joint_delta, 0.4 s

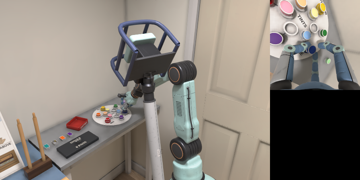R joints -3 -8 121 31 15 19, 517 65 58, 62 18 -76, 61 -72 33, 27, tips 0 -23 147, 16 9 145, -20 12 146. Torso joints 16. Base. Camera -656 670 787, 78 -46 -42, -51 -86 0

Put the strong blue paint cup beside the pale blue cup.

R502513514563479435485t500503499i500500500m503497499
